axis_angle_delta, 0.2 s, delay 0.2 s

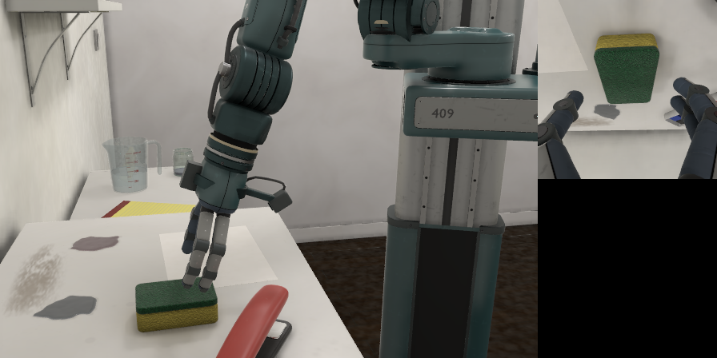R 454 -343 70, 16 -31 -94, 90 44 0, 83, tips 0 -49 122, 10 48 123, -10 48 123. Camera 1030 -122 358, -93 -21 -29, -22 98 0

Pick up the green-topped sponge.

position: 0.4 -0.8 -3.9; rotation: 0.33 -0.94 0.13 0.1; thumb: 0.0 0.0 -0.1; index: 0.0 0.0 0.1; middle: 0.0 0.0 0.1
